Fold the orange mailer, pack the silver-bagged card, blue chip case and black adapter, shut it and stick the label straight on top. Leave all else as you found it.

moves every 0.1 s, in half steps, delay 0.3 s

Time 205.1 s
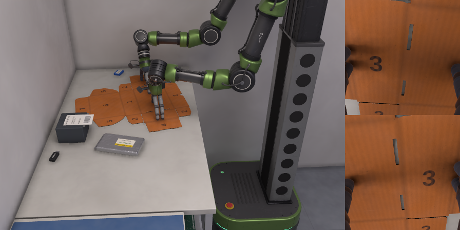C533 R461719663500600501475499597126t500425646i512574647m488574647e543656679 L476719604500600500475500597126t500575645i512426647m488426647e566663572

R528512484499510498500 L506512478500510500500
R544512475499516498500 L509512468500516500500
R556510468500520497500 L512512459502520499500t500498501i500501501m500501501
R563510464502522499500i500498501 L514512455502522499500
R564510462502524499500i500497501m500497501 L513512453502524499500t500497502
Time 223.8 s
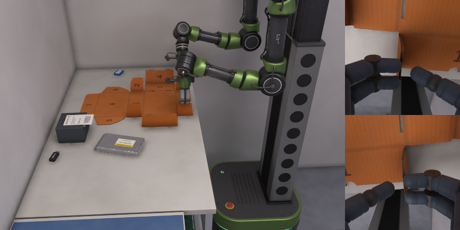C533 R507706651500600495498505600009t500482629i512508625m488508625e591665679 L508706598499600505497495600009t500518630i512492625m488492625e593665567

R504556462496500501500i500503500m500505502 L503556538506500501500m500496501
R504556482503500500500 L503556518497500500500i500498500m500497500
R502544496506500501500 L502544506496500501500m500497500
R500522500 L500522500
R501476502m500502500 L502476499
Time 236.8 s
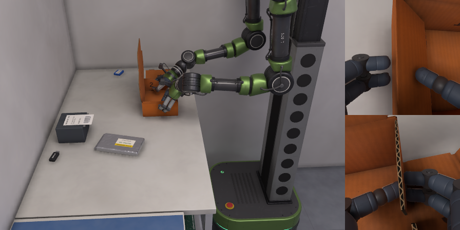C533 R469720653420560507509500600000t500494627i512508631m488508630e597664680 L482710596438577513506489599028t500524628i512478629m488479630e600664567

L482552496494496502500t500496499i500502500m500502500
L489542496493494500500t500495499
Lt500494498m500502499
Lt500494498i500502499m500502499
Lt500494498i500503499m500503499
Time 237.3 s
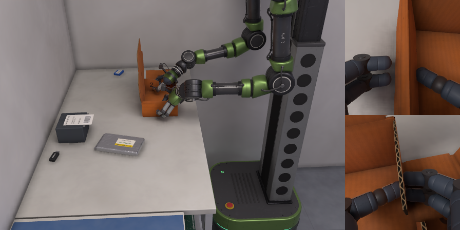C533 R469720653420560507509500600000t500494627i512508630m488508630e597664680 L479717595432573507503494600026t500523628i512480629m488480630e601664567

Lt500495498i500504499m500504499
L497518502498496507500t500495498i500504499m500504499
Lt500494498i500504499m500504499
Lt500494498i500504499m500503499
Lt500493498m500503499
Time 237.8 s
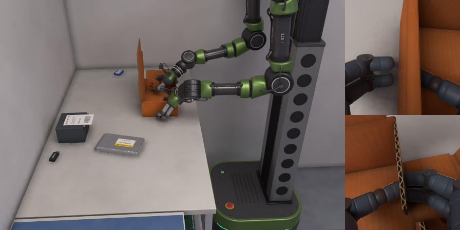C533 R469720653420560508509500600000t500494627i512508630m488508630e597664680 L479719594434575505503495600017t500517626i512483628m488484629e600664567

R498502501500500500500 L498502501500500500500t500493497i500504499m500504499
Lt500492497
Lt500492496i500504499m500504499
Lt500491496i500504499m500504499
L499502498i500505499m500505499
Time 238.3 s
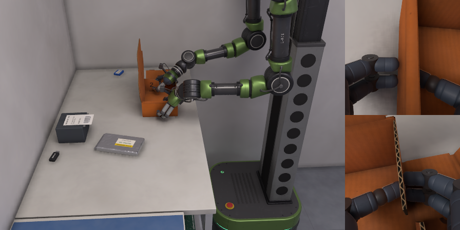C533 R469720653421560508510500600000t500494627i512508630m488508630e597664680 L479719594435576506503494600009t500514627i512488627m488489627e600664567

Lt500491495m500506498
Lt500490494i500506498m500507498
R500504497498498504500 L496508501499496506500t500489494i500506498
R500508497499498508500 L494518499497494510500t500488493i500507497m500507497
L494520499496494511500m500508497
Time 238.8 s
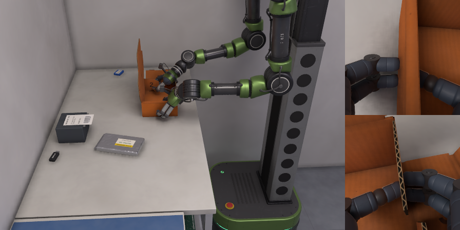C533 R469720653421560508510500600000t500494627i512508630m488508630e597664680 L479719594435575506503495600006t500512627i512489628m488490628e600664567

R500510497 Lt500488493i500508497
R500510497 Lt500487492
hold
Rt500513492i500484488m500489495
hold
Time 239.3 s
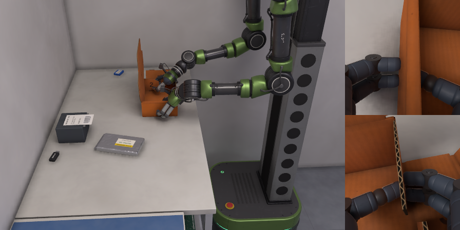C533 R469720653420559507509500600000t500494627i512508630m488508630e597664680 L479719594433574505502496600005t500512627i512491628m488491628e600664567

hold
L494524502496494508500t500489494i500505498m500506498
L495530504493492508500t500491495i500504498m500505498
L495534504492490509500t500492496i500503499m500504499
L495540504492490509500m500503499
L495542504492488509500t500493496i500502499
L494544505t500493497i500502500
L494544505m500502500
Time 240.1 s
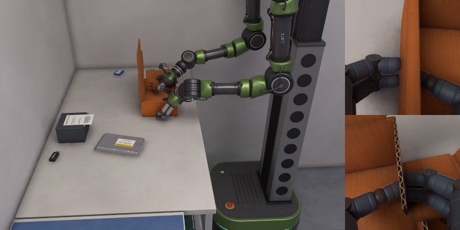C533 R469720653420559507509500600000t500494628i512508630m488509630e597664680 L479719594434575503501497600005t500512628i512491628m488491628e600664567

Lt500493497i500501500
L494544505490492510500
hold
hold
L495544506
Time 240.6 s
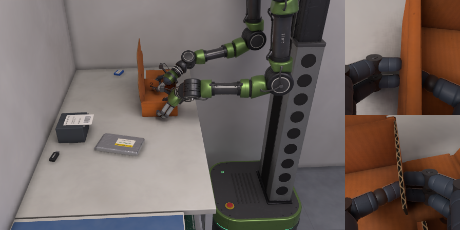C533 R469720653420559507509500600000t500494628i512508630m488509631e596664680 L479719594434575503500496600005t500513628i512491628m488491628e599664567

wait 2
L495524504496494511500
L495506504500498510500
L494502502
L494504502m500502499
L494516502496494511500
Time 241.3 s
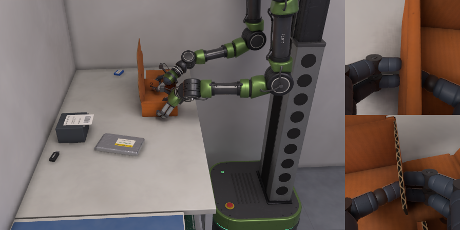C533 R469720653420559507509500600000t500494628i512508630m488509631e596664680 L479719594434575504501496600005t500513628i512491628m488491629e599664567

L495532504492492509500t500494497
L495540504490490507500
L495546504490488507500
L495548504
L495548504
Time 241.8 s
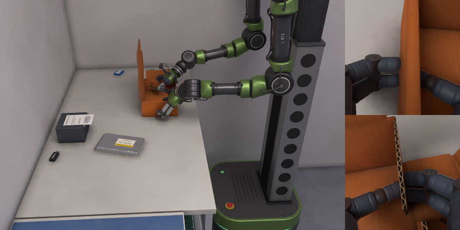C533 R469720653420559507509500600000t500494628i512508630m488509631e597664680 L479719594433574504501496600005t500513628i512490629m488491629e600664567

hold
L495548506
hold
hold
L495524506
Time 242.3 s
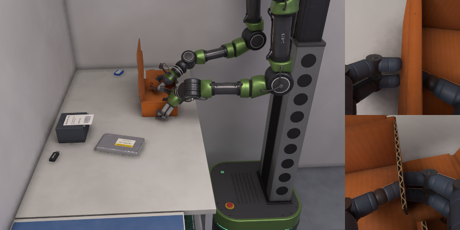C533 R469720653420559507509500600000t500494628i512508630m488509631e596664680 L479719594434575502499497600005t500514628i512491628m488491628e599664567

L495504506493494510500
Rt500513490i500484488 L493498508493494510500
L492498506491490512500
L494506505490488510500
L494516505489486508500
L496528505488486507500
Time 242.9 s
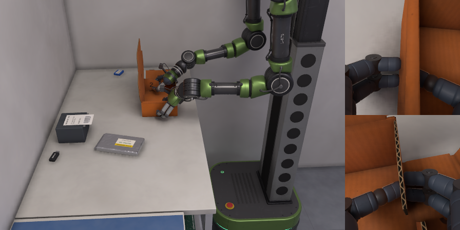C533 R469720653420559507509500600000t500494627i512508630m488509631e597664680 L479719594434575503501497600005t500513628i512491629m488491629e600664567

L495538506486484505500
L495544506486484505500
L495548506485484506500
L495550506
L496550505
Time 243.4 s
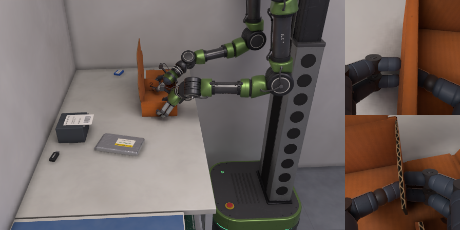C533 R469720653420559507509500600000t500494627i512508630m488509631e597664680 L479719594433574499498500600005t500513628i512491628m488491629e600664566

hold
hold
hold
hold
R500506497498496497500t500510493i500488491m500491495 L496540505497498512500t500493496i500503499m500503499
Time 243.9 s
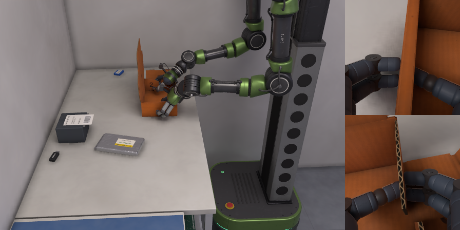C533 R469720653420559508509500600000t500494627i512508630m488509631e596664680 L478719594435576494494503600005t500512628i512490628m488490628e599664566

R500502497497494490500t500503498i500495498m500497499 L498532504498500514500t500489494i500506497m500506497
R499498496497494482500t500499500i500501500m500501500 L498526504501502514500m500507497
R500488497498494477500 L497518502502502516500t500489494i500507497
R502462499499492471500t500499500i500502500m500502500 L497512502504502515500m500508497
R504432499499492468500t500498499i500502499m500502499 L498504501504504515500
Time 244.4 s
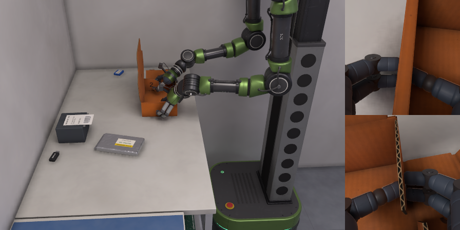C533 R469720653422562506508500600000t500493628i512509631m488509631e596664680 L478719594436576493494504600004t500511627i512490628m488490629e599664566

R508410501498492464500t500491500i500507499m500508499 L498496501
R514404499500492463500t500484501i500515499m500513500 L498490497502502513500
R525422487497492462500i500512500m500511500 L498490477
R536446468495492464500t500492501i500506500m500506500 L500494453
R546464451491490464500 L503498433
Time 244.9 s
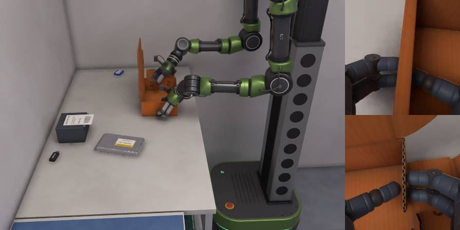C533 R470710652436577501502501600010t500487628i512514630m488514630e593665679 L478719594434575496496501600004t500511628i512490629m488490629e600664566

R550474443491490464500 L505500429
R550476440489490466500 L505504446
R548480444491490467500 L502510469
R535486459492492476500 L500516487
R521492477 L500520497
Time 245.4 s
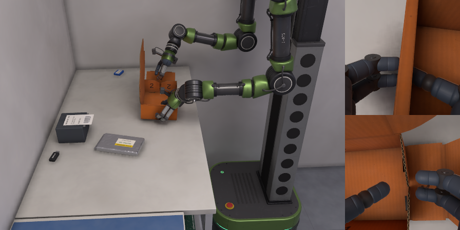C533 R478700645457590493497506600029t500476629i512523630m488523631e586665679 L478718585431573497496501600004t500511628i512490629m488490629e602664567

L502520499
hold
hold
R500500497
hold
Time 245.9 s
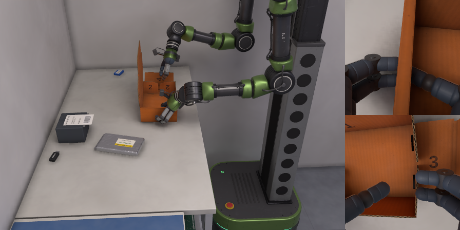C533 R483698638469594488494510599029t500476629i512523630m488523631e583665678 L478718582433574496495501600004t500511628i512490629m488490629e602664568

hold
hold
hold
R499500498
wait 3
R499492546496500495500
R498484594493498490500
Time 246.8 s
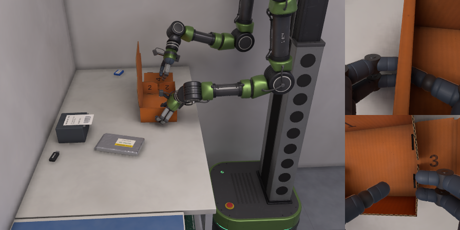C533 R483698638469594488494510599029t500476629i512523630m488523631e582665678 L478719582434575496495501600004t500511628i512490629m488490629e601664568

R496478635490498487500
R493478652489496486500
R491488656489496486500
R488502651489496486500
R483538622490496483500
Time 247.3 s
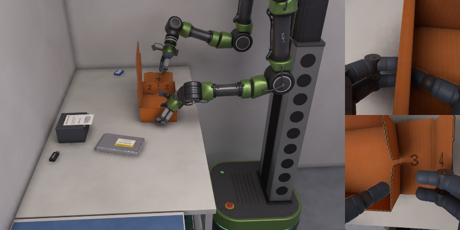C533 R483696652473595484493515599029t500476629i512523630m488523631e581665678 L478719582434575496495501600004t500511628i512490629m488490629e601664568

R482572586490496483500
R486594538494498482500
R493598500497500482500
R498590464501500482500
R500580440502500483500
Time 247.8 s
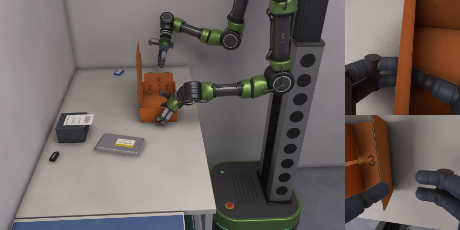C533 R480701677484596476493524597029t500476629i512523630m488523631e570664682 L478719582434575496495501600004t500511628i512490629m488490629e601664568

R504568428502500483500
R504556428502500486500
R504540435502500489500
R502528446501500492500t500499500
R504516455t500498501
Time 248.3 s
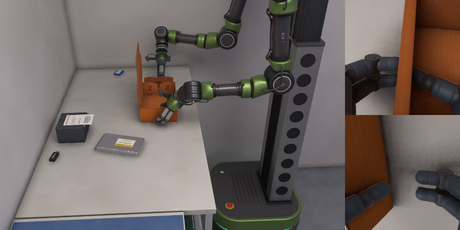C533 R480718669496597475495524597029t500476629i512523630m488523631e566663682 L478719582434575496495501600004t500511628i512490629m488490629e601664568

R504510462499500498500t500496502
R504502472490500500500t500495503
R501496482477502499500
R502486489457506502500t500494503
R500476493439510508500i500500501
